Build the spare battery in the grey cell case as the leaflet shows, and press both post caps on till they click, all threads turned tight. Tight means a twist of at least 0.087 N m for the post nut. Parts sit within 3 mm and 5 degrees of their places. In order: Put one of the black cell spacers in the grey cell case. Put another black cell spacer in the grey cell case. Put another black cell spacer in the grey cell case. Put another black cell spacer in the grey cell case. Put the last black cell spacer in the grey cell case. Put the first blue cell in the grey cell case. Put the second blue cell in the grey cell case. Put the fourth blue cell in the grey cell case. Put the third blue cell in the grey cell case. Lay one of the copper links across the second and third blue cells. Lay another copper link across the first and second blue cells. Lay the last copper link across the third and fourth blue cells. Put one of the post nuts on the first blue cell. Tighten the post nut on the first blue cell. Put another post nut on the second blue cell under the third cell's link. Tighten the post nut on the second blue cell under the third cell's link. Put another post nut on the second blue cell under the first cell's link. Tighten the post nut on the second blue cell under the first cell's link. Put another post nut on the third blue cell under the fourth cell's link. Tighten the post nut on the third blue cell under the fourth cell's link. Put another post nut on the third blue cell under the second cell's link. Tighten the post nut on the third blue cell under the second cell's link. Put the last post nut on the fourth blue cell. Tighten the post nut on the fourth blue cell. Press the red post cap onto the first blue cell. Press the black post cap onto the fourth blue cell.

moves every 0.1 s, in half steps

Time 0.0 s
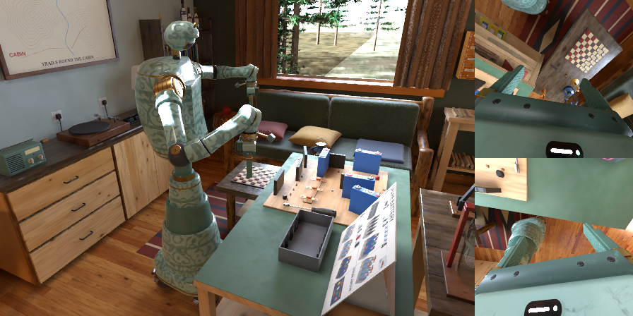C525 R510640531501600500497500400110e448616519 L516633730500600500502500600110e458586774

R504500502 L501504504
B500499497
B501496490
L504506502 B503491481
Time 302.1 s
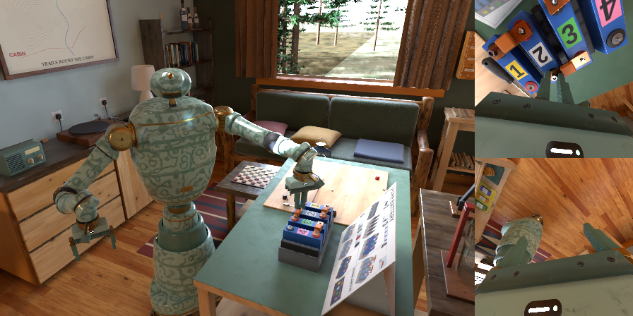C525 R373691470496600507414500449110e329661516 L556668502499600501406500467013e538628571

hold
L500484502
L501462506498498500517
L504454517498492500500
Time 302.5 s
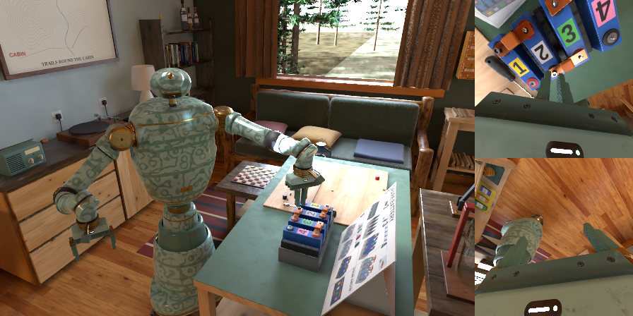C525 R373691470496600507414500449110e329661516 L556663503500600500406500465013e539626571

L506464531500482500500
L509480556500466500500
L513494584500448500500
L516506611502434502500
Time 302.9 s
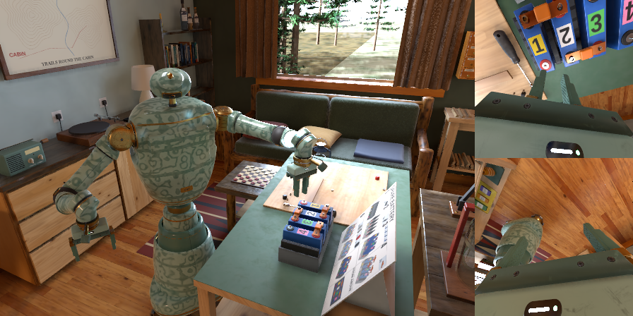C525 R373691470496600507414500449110e329661516 L558660516500600499420500440030e547625583

L518510623502426502500
L520514630502422502500
L520520630502420502500
L518524627502420502500
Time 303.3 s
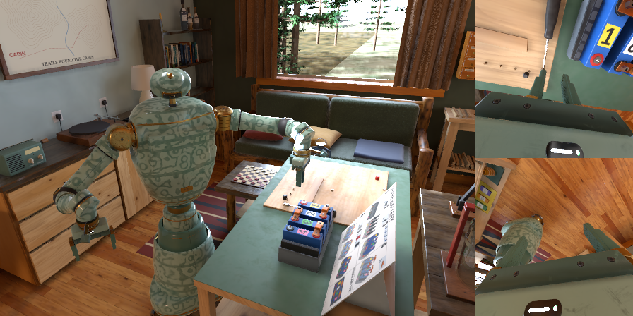C525 R373691470496600507414500449110e329661516 L563663542500600499464499407030e556624611

L518524627502422502500
L520524628502422502500
L520522628502422502500
L520522628502420502500
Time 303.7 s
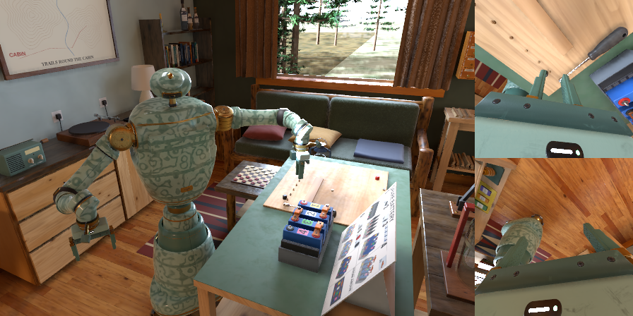C525 R373691470496600507414500449110e329661516 L567668569500600499520499402030e555620638

L518522625502420500500
L520524628502420500500
L520524628500422500500
L520522624500422502500
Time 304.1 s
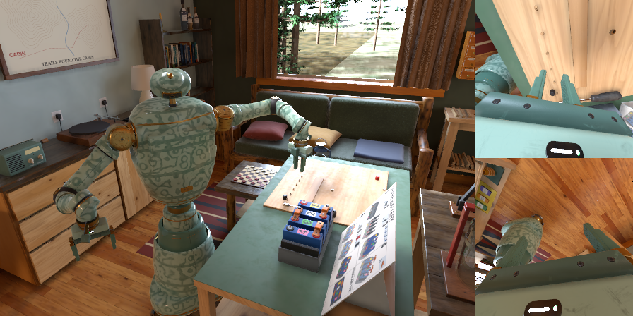C525 R373691470496600507414500449110e329661516 L571674595501600499571499429030e546611661

L520522626500420502500
L520522626502422500500e441460565
L518522623502424500500e442468557
L519522621500424500500
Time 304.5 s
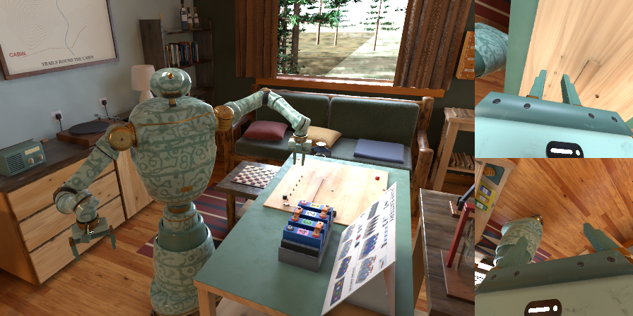C525 R373691470496600507414500449110e329661516 L575679621500600500598500479030e533602675

L520522626500422500500
L520522626500422500500
L520522624500422500500e465486524
L520522624500422500500e471492519
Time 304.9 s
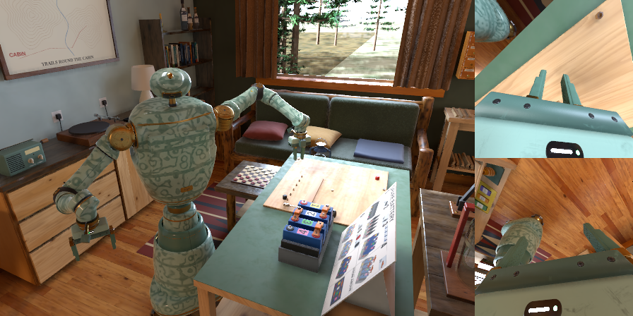C525 R373691470496600507414500449110e329661516 L580684648500600499593500536030e524597681

L520522624502422500500e480498514
L519522617502428500500e489500507
L516520607500434500500e496502503
L513522584500448500500e504510501
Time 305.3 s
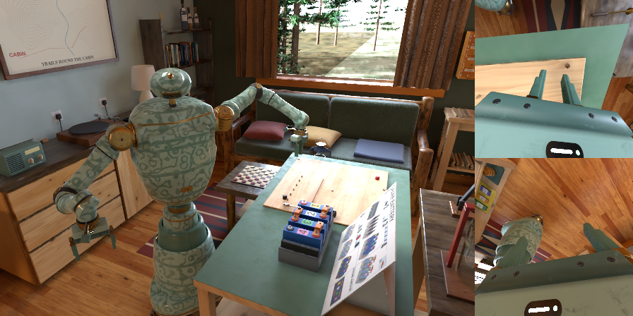C525 R373691470496600507414500449110e329661516 L583688672500600500563500577030e521597683

L509526556500464500500
L505522527500482500500
L503510510
hold
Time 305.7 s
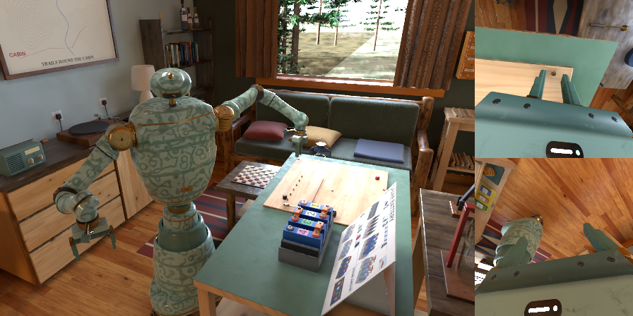C525 R373691470496600507414500449110e329661516 L584692677500600500554500584030e522599683

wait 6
L498500500
hold
hold
L500500500
L502504498500504500500
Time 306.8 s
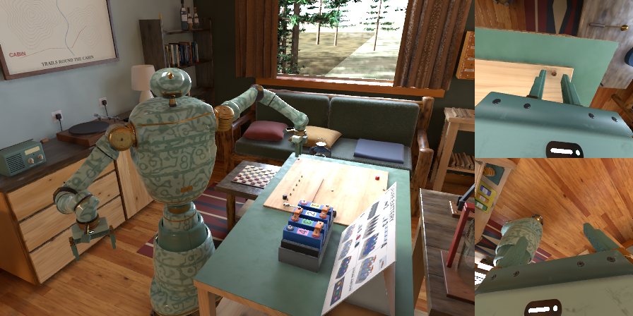C525 R373691470496600507414500449110e329661516 L584692677500600500554500584030e522599683

L502508498500508500500
L502514498
L500520500
L500520502
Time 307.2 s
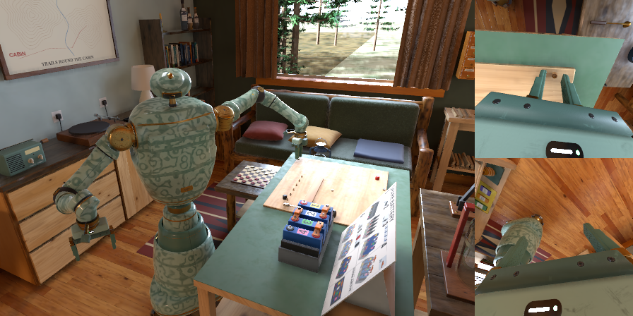C525 R373691470496600507414500449110e329661516 L584696677500600500557500582030e523601683

L500516502
L500508500
hold
hold
L500500500500502500470
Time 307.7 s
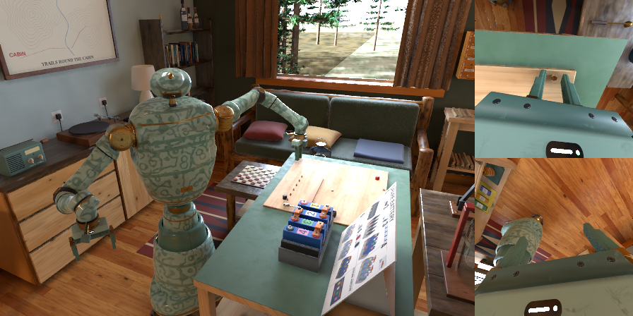C525 R373691470496600507414500449110e329661516 L585697677500600500557500582030e524602682

hold
hold
hold
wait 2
L500474498500498500500
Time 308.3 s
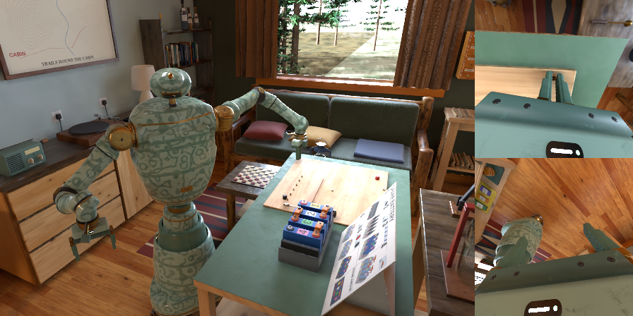C525 R373691470496600507414500449110e329661516 L585697677500600500558500582009e524602682

L503448494
L509442481500492500500
L517448462500486500500
L533454432500476500500
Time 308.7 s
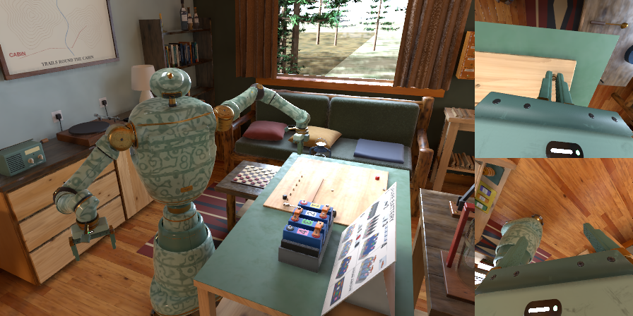C525 R373691470496600507414500449110e329661516 L587687673500600500553500585009e523596682

L544456409500466500500e539490467
L550458395500460500500e548500460
L552456390500460500500e552506454
L552456390500460500500e553514452
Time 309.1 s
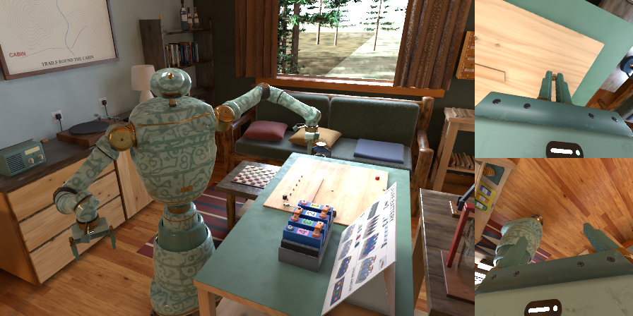C525 R373691470496600507414500449110e329661516 L597678652500600501528499596009e532595674

L552454390500458500500e555526449
L552456392500458500500e554536444
L554456392500460498500e556560439
L554456392500460498500
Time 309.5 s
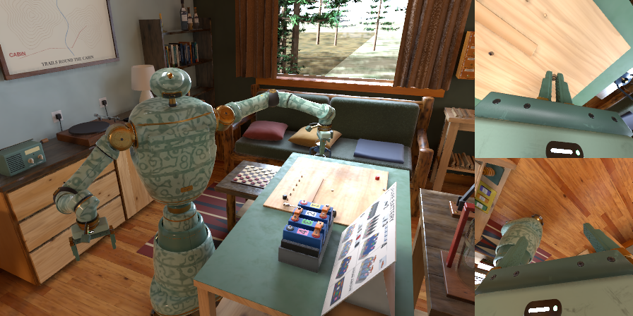C525 R373691470496600507414500449110e329661516 L608668629499600501499499600009e544603662

L549458401498462498500
L537472428500470498500
L526480451500480498500
L515488474500490498500
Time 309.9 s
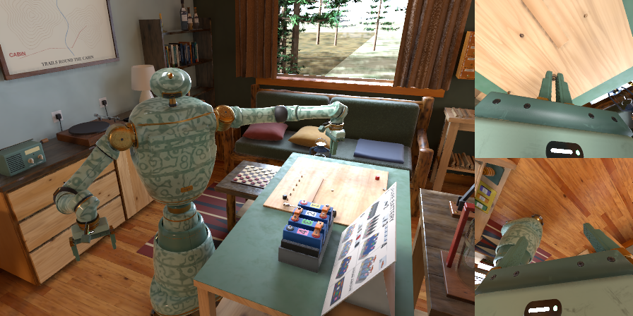C525 R373691470496600507414500449110e329661516 L616662613499600500477500597009e552619646

L505494491
hold
hold
hold
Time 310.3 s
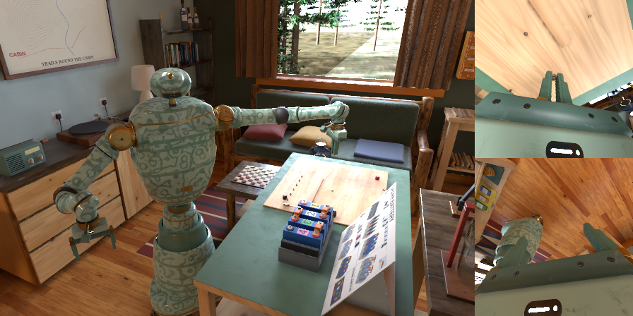C525 R373691470496600507414500449110e329661516 L616661611500600500475500597009e553620644

B500500494
B499500483
B497501469
B496501457
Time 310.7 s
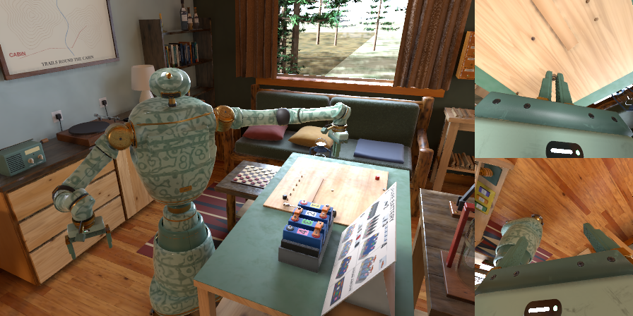C525 R367691472496600507412500453110e325661521 L616661603500600500480500598009e555620638

B496501446
B495501438
B494502430
B494502424
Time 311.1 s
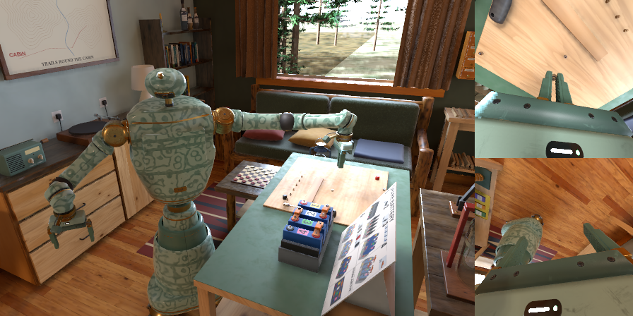C525 R344691485497600508405500469110e311661540 L612661570500600500498500600009e558620616

B494502421
B494502420
B494502423
B494502426
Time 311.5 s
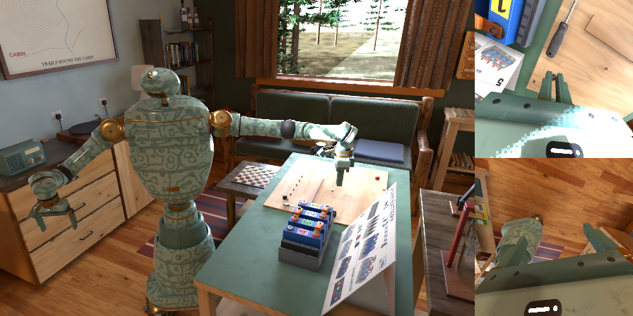C525 R318691508499600508400500492110e298661569 L599661529500600500520500598009e556620586

B494502431
B495501439
B496501448
B496501459
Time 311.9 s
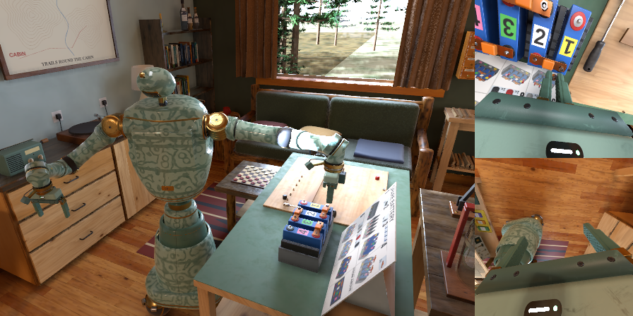C525 R301691529501600508401500510110e293661593 L581661499500600500538500593009e550620563

B497501471
B498501484
hold
hold
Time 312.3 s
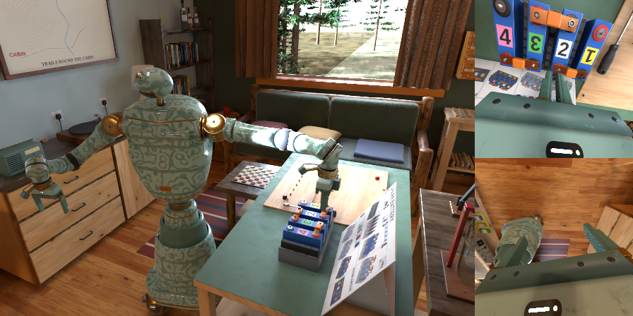C525 R297691537501600508401500516110e293661602 L575661490500600500543500590009e548619559

hold
hold
L502508516
L505516523498498500500
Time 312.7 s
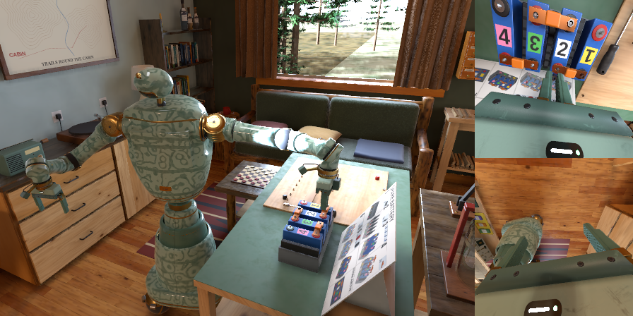C525 R298691537501600508401500516110e293661603 L576661491500600500543500590009e549618560

L505512521
hold
hold
L497504506
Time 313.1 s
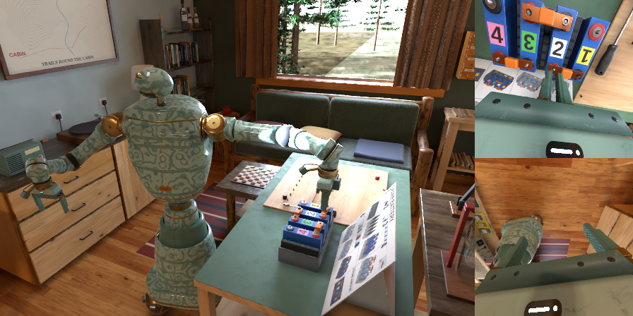C525 R298691537501600508401500516110e293661603 L577663493500600500542500591009e550616563

hold
hold
hold
hold
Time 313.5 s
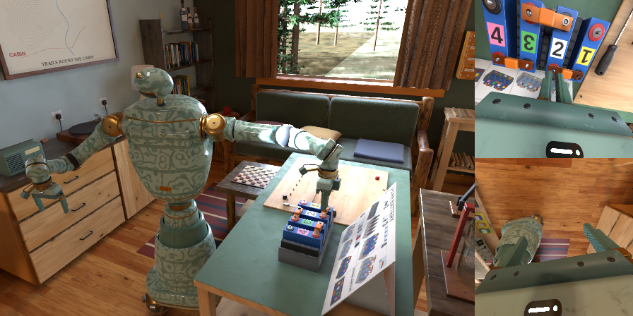C525 R298691537501600508401500516110e293661603 L576663493500600500542500591009e550616563

L497502506502500502500
L497504506
L497508506502500500500
L499510506
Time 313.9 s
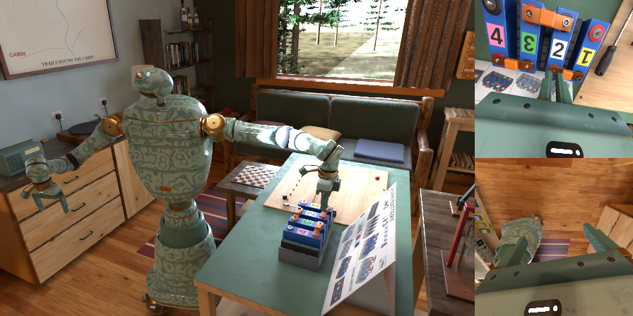C525 R298691537501600508401500516110e293661602 L576663493500600501542499591009e550617562

L499512506
L499512506
L499512506
L499510508
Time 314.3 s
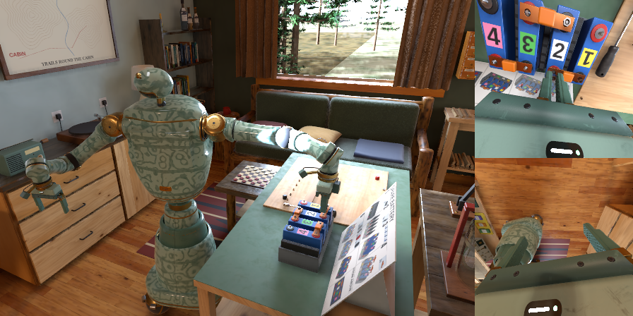C525 R298691537501600508401500516110e293661602 L576666493500600501542499591009e550617562

L499510508
L499508506
L499506506
L499506506
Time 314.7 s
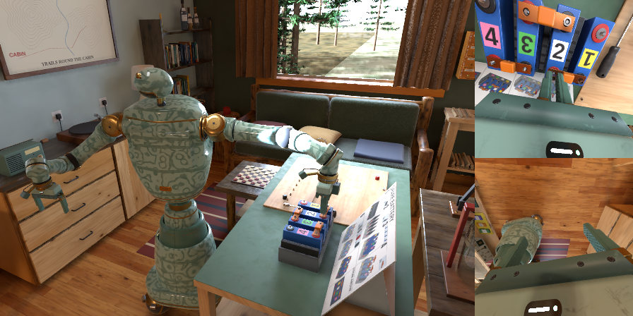C525 R298691537501600508401500516110e293661602 L576667493500600501542499591009e550617562

L499506506
L499506506
hold
L499504506
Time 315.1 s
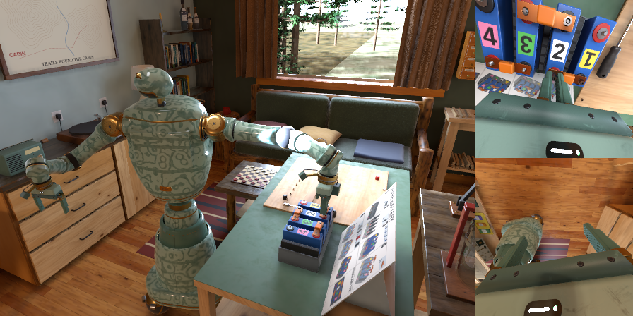C525 R298691537501600508401500516110e293661602 L576668493500600501542499591009e550617563

L499504506
hold
L499506506
L499508506
hold
L497502506
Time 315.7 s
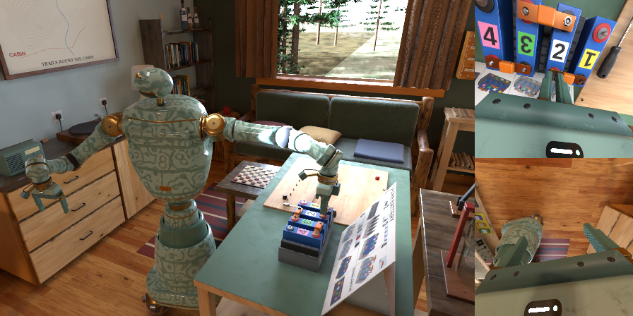C525 R297691537501600508401500516110e293661602 L576668493500600501542499591009e550617563

hold
hold
hold
hold
hold
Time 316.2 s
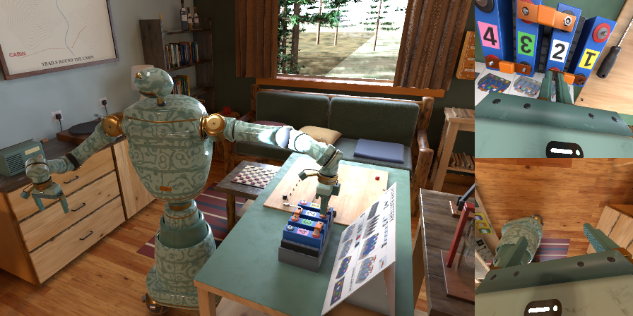C525 R298691537501600508401500516110e293661602 L576668493500600501542499591009e550617563

L497502506500544500500
L497502506500590500500
L497502506500610500500
L497502506500612500500
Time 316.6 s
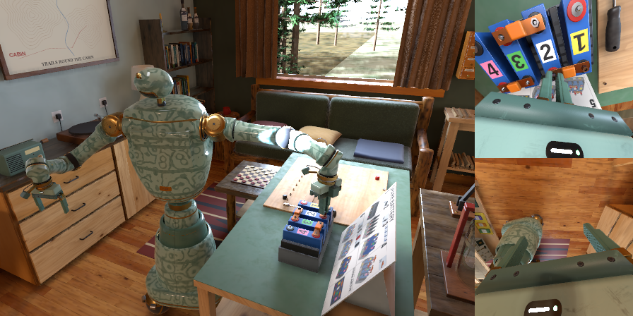C525 R298691537501600508401500516110e293661602 L576668493500600501587499550009e550618563

L497502506500612500500
L497502506500612500500
L497502506500614500500
L497502506500614500500
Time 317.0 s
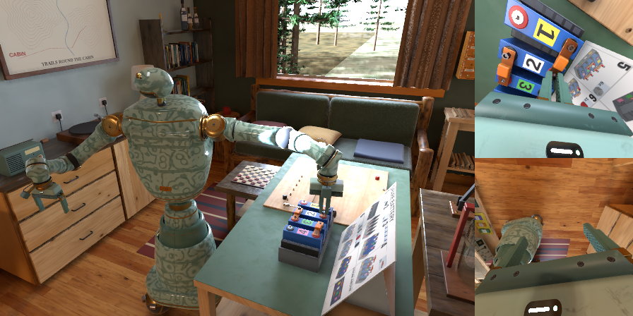C525 R298691537501600508401500516110e293661602 L577668493501600501596499471009e550618563

L495502505500612500500
L495502505500612500500
L495502505500614500500
L495502505500614502500
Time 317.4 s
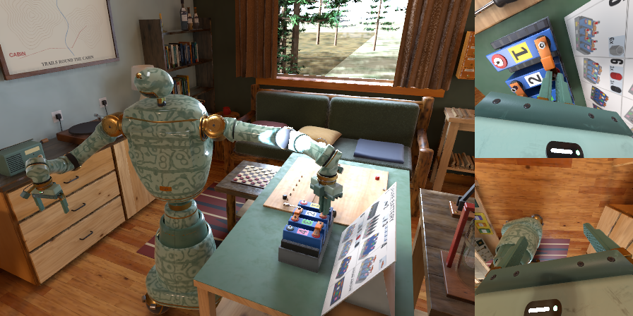C525 R298691537501600508401500516110e293661602 L577668493502600501545500411009e550618563

L493502507500612502500
L493502507498614502500
L493502507498614500500
L493502507500614500500
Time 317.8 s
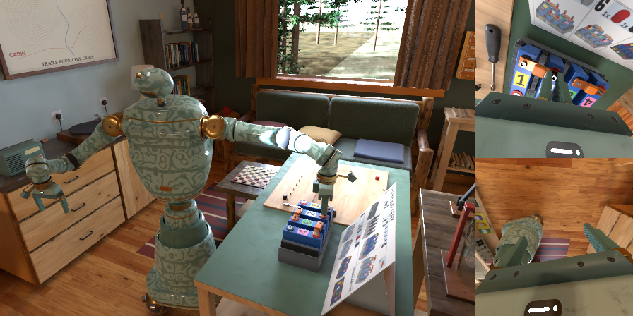C525 R298691537501600508401500516110e293661602 L577668493502600500466500406009e550618563

L493502509500612502500
L493502509500614502500
L493502509500612502500
L493502509500604502500
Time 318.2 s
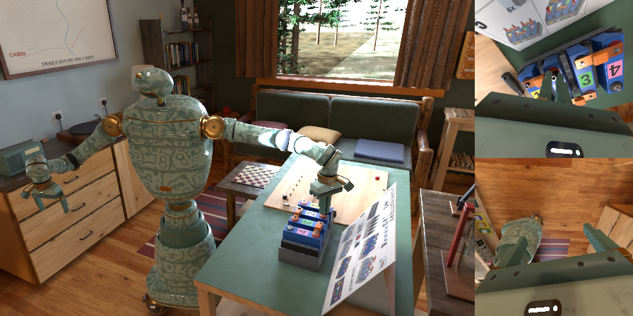C525 R298691537501600508401500516110e293661603 L577668493500600500408500460009e549621563

L495500509500568502500
L495496509
hold
L495496511498500500500
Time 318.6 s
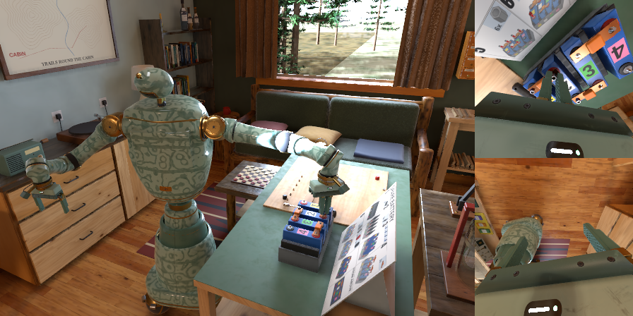C525 R298691536501600508401500516110e293661603 L577668493500600500402500480009e549622562

hold
hold
L496500512500500500500
hold
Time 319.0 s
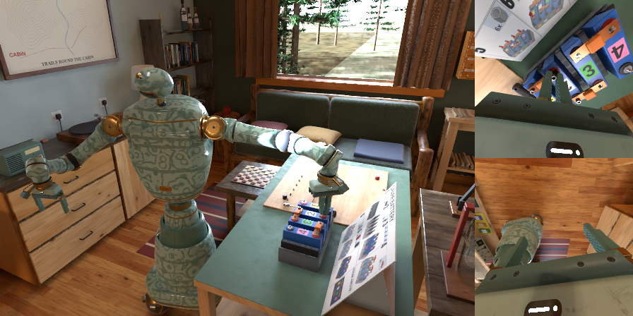C525 R298691537501600508401500516110e293661603 L577668493500600500402500480009e549621562

hold
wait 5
L496502512500500500510
L496502512500500500503
hold
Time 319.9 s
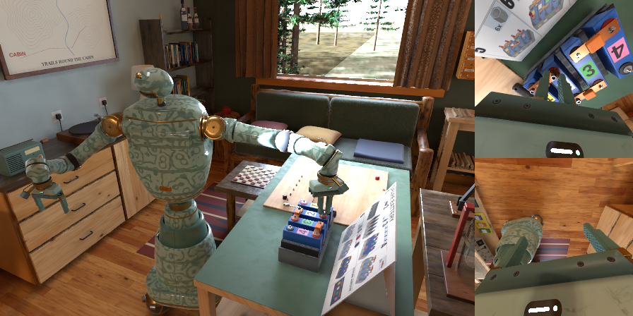C525 R298691537501600508401500516110e293661603 L576668493500600500402500480012e549621562

L498496512
L497488510
L497488510500472502500
L497496510498428502504
